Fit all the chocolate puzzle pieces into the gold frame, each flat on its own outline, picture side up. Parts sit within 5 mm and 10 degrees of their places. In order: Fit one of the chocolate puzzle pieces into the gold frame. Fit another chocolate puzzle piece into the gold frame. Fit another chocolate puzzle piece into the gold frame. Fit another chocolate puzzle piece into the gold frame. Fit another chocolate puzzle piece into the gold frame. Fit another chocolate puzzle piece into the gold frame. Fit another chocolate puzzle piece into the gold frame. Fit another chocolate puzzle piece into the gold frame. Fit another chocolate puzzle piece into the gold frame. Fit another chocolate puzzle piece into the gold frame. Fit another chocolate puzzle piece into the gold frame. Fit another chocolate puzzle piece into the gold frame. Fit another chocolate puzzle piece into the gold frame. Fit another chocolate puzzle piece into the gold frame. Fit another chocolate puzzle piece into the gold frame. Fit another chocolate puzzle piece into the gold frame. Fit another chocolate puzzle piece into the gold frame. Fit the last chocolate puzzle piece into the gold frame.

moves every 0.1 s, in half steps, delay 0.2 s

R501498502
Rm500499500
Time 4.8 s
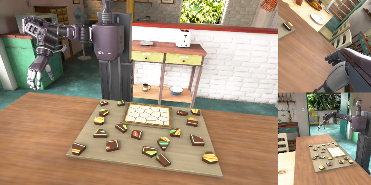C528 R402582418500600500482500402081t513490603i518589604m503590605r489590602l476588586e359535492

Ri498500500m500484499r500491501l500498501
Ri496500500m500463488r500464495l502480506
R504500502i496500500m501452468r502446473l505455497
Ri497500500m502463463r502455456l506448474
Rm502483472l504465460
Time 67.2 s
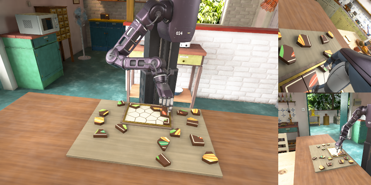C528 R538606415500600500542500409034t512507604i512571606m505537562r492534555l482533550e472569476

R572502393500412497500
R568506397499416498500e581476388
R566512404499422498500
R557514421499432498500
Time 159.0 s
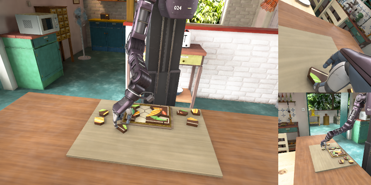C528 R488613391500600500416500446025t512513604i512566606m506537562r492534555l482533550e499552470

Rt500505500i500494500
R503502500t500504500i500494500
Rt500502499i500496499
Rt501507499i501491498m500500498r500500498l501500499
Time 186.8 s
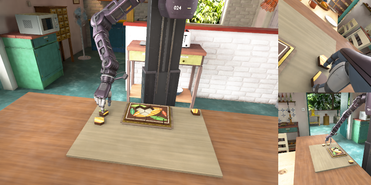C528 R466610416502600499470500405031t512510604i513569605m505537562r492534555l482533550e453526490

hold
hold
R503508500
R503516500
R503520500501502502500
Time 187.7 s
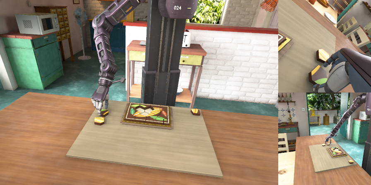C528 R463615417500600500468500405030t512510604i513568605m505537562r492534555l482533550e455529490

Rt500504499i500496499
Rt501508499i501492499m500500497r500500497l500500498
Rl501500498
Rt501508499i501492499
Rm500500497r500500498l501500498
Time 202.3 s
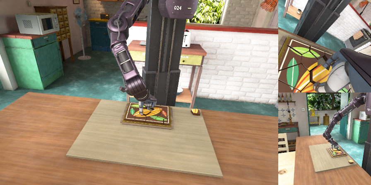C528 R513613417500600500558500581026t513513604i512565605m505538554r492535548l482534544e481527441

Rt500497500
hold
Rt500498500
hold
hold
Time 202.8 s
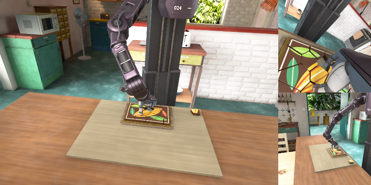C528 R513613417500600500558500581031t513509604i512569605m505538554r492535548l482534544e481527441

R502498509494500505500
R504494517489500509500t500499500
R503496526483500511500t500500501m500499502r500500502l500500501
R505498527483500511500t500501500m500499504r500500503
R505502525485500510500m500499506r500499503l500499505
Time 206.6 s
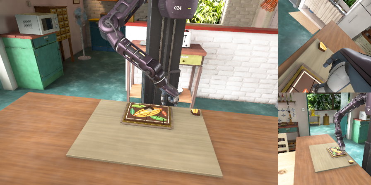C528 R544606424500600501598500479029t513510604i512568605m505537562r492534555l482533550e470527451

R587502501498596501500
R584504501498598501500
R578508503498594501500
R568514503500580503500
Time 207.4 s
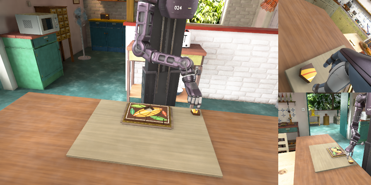C528 R572608425501600500527500404029t513510604i512568605m505537562r492534555l482533550e507556484

R515510503500514500500
R506504501500506500500
hold
hold
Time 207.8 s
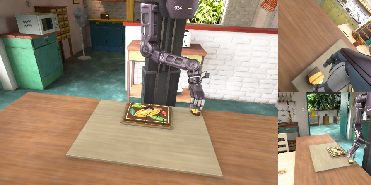C528 R577611426501600500511500401029t513510604i512568605m505537562r492534555l482533550e518557487

hold
R503510500
R503518500
R503522500
R503520500t500506500i500494500
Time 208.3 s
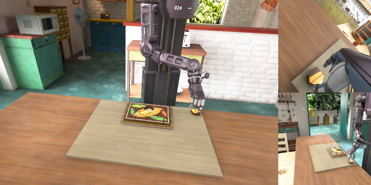C528 R577612426500600500510500401029t513510604i512568605m505537562r492534555l482533550e518557487

R501516502t500502500i500498500
R500510500t500507499i501493499m500500498r500500499l501500499
Rt500504500i500494500m499500500r500500501l501500500
Ri500495500
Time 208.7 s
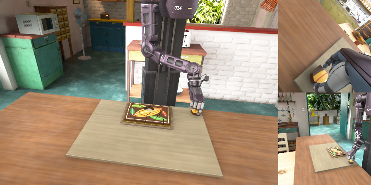C528 R577616426500600500510500401025t513514604i512565606m505537562r492534555l482533550e519557487

Ri500497500m500500501r499500500
Rt500506499i501494499m501500498r500500498l500500498
hold
Rt500508499i500492499m500500497r500500497
Rm500500497l500500498
Ri501492499r500500498
Rt501508499m500500497r500500498l500500498
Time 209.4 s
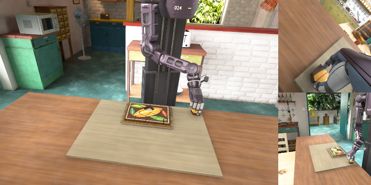C528 R577616426500600500510500401022t513515604i512563605m505537559r492534553l482533548e519557487

R503498500r500500498l500500498
R503494500m500500497r500500498
R503486500
R500476500
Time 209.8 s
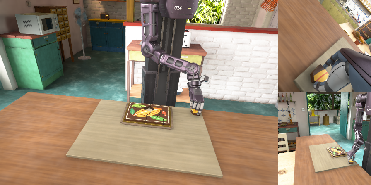C528 R577616426500600500510500401022t513515604i513563606m505537556r492534551l482533545e519557487

R500468500500494500500m500501499r500501499l500501499
R500464500500484500500
R498468501500470500500
R494474499500454500500
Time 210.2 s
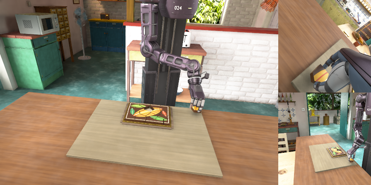C528 R577611426500600500513500401022t513515604i513563606m505537554r492534549l482534544e518557487

R490484498500438500500r500501499
R486492499500424500500e413478429
R480498501500412500500e405464407
R474500500501402502500
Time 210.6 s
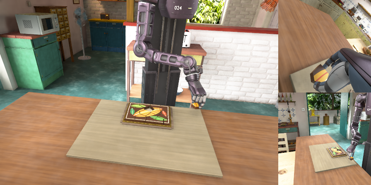C528 R575606426500600500545500411022t513515604i513563606m505538554r492535549l482534544e509556482

R464502501503396500500
R455500499502392499500
R442500499502396499500
R432500497503402500500e469414406
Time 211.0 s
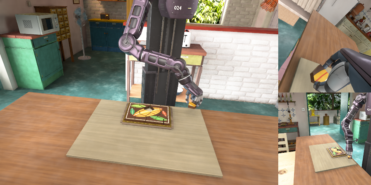C528 R570606426499600500591501459022t513515604i513563606m505538554r492535548l482534544e491547462

R422500497503408500500
R418498498502414499500
R412498500502424499500
R408498501502436499500
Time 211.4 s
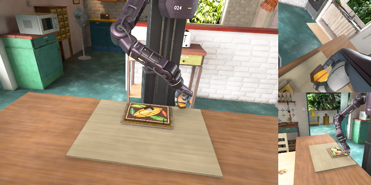C528 R556606426499600500597501523022t513515604i513563606m505538554r492535548l482534544e483531444

R408500501500450500500
R410502502500460500500
R416508502501468502500
R425510500501476502500
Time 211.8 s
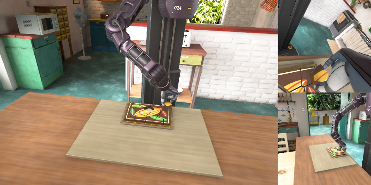C528 R538606426501600500580500560022t513515604i513563606m505538554r492535548l482534544e478527443

R439512501501484502500
R449514501498490501500
R463512502498494501500
R477508501
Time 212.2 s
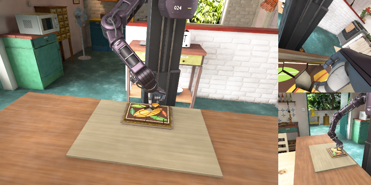C528 R523608426500600500570499571022t513515604i513563606m505538554r492535548l482534544e474525445

R488504502501498502500
hold
R501500502
hold
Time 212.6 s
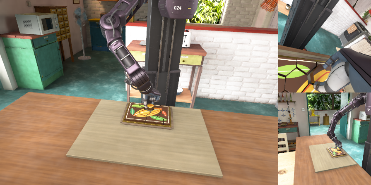C528 R518610426500600500568500573022t513515604i513563606m505538554r492535548l482534544e472525446

hold
R503504500499500498500
R503506500499502498500e500498497
R501508502
R501510502
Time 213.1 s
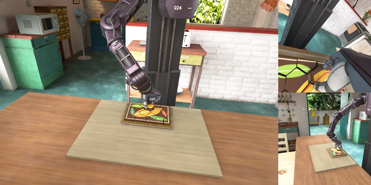C528 R519611426501600500568500573022t513515604i513563606m505538554r492535548l482534544e473525446

R501510502
R504508502t501506499i500494499
R503504500t500502500i500498500
R501504502t500499500i500501500
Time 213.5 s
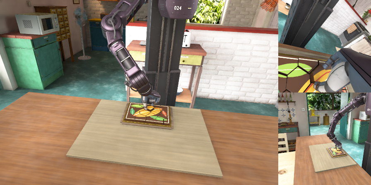C528 R519613426501600500569500572022t513515604i513563606m505538554r492535548l482534544e474526446

Rt500497500i501503500
Rt500496500i500504500
hold
Ri500503500
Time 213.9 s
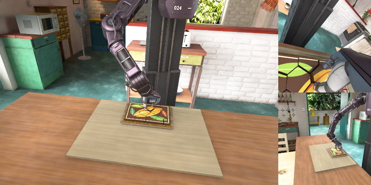C528 R519613426501600500569499572025t513513605i513564605m505538554r492535548l482534544e474526446

Rt500498500i500503500
hold
Rt500498500
Ri500502500
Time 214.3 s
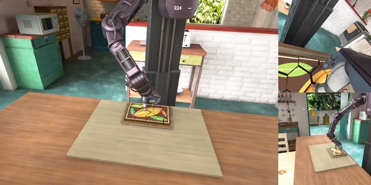C528 R519613426501600500569500572028t513511605i513567605m505538554r492535548l482534544e474526446

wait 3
R503494500
R503486500
R503472500t500501500m500499502r500500502l500500501
R502460499t500494500i500506500m500499505l500500502
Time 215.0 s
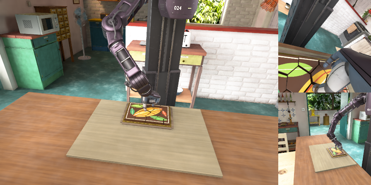C528 R519613426501600500569500572030t513510605i513568605m505538554r492535548l482534544e474526446

R498448488500504500500t500483500i500517500m500500505r500499505l500499503
R496440477500508500500t500480498i500520498m500500505
R491434461500514500500t500485498i500514498m500500504r500499504l501498503
R491434448500518500500
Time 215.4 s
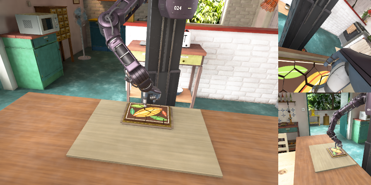C528 R519606425501600500569500572039t513504605i513575606m505537558r492535551l482534546e470522446

R490434438500522500500m500500502l501499502
R489438436501522502500r500500501l500500501
R490444441501520502500
R492452450500518500500e500474484
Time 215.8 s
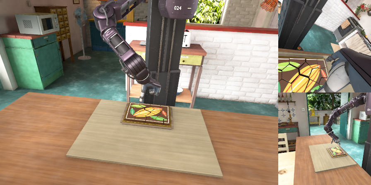C528 R517593415501600499577500564061t513489603i513589604m505537562r492534554l482532549e467516444

R493464464500512500500l500501501
R495476478500508500500
R499488493
hold
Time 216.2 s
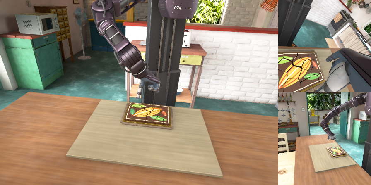C528 R514583405500600500584500554061t513489603i513589604m505537562r492534555l482532549e466511441

hold
hold
hold
hold
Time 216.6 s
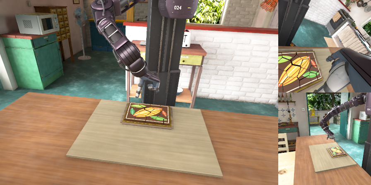C528 R514582404500600500585500552061t513489603i513589604m505537562r492534555l482533550e466511441

hold
hold
hold
hold
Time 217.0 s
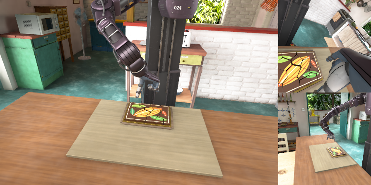C528 R514582404500600500585500552061t513489603i513589604m505537562r492534555l482533550e466511441

hold
hold
hold
hold
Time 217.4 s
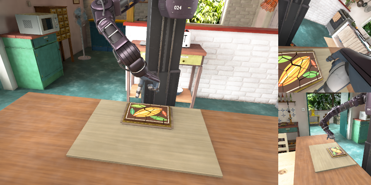C528 R514582404500600500585500552061t513489603i513589604m505537562r492534555l482533550e466511441

done
